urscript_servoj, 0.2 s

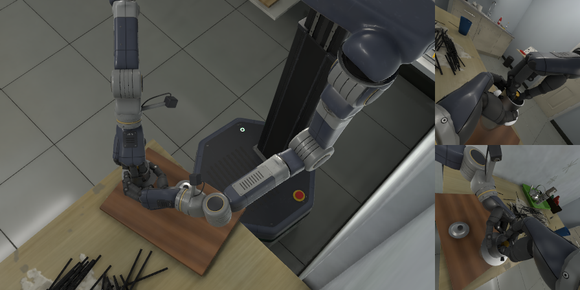R joints 34 73 -99 88 73 -44 0, 507 -24 158, 0 -1 -100, 54 84 0, 7, tips 15 36 124, 24 58 125, 6 59 126, -10 40 58, -21 40 53. L joints -1 11 -2 73 77 -56 -9, 509 -17 130, -12 -94 -31, -99 12 0, 50, tips 15 -14 125, 24 -79 126, 6 -80 125, -10 -42 56, -22 -42 51. Torso joints 623. Base. Camera 758 473 1363, -34 -31 -89, -79 60 9
servoj([0.5865, 1.2799, -1.7336, 1.5370, 1.2693, -0.7616, 0.0063]) # right
rq_move(236) # right
set_thumb([0.015, 0.036, 0.124]) # right
set_index([0.024, 0.058, 0.125]) # right
set_middle([0.006, 0.059, 0.126]) # right
set_ring([-0.010, 0.040, 0.058]) # right
set_little([-0.021, 0.040, 0.053]) # right
servoj([-0.0128, 0.1939, -0.0316, 1.2666, 1.3507, -0.9722, -0.1635]) # left
rq_move(122) # left
set_thumb([0.015, -0.014, 0.125]) # left
set_index([0.024, -0.079, 0.126]) # left
set_middle([0.006, -0.080, 0.125]) # left
set_ring([-0.010, -0.042, 0.056]) # left
set_little([-0.022, -0.042, 0.051]) # left
set_torso([0.623])
set_base([0.000, 0.000, 0.0000])

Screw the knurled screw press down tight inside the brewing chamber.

servoj([0.5755, 1.2410, -1.7313, 1.6278, 0.9071, -0.8617, 0.5391]) # right
rq_move(255) # right
set_thumb([0.017, 0.050, 0.119]) # right
set_index([0.023, 0.051, 0.122]) # right
set_middle([0.006, 0.050, 0.122]) # right
set_ring([-0.010, 0.041, 0.057]) # right
set_little([-0.021, 0.041, 0.051]) # right
servoj([-0.0126, 0.1926, -0.0311, 1.2667, 1.3515, -0.9717, -0.1656]) # left
rq_move(161) # left
set_thumb([0.016, -0.035, 0.121]) # left
set_index([0.023, -0.067, 0.124]) # left
set_middle([0.006, -0.070, 0.123]) # left
set_ring([-0.011, -0.042, 0.056]) # left
set_little([-0.021, -0.042, 0.051]) # left
set_base([0.000, 0.000, -0.0001])
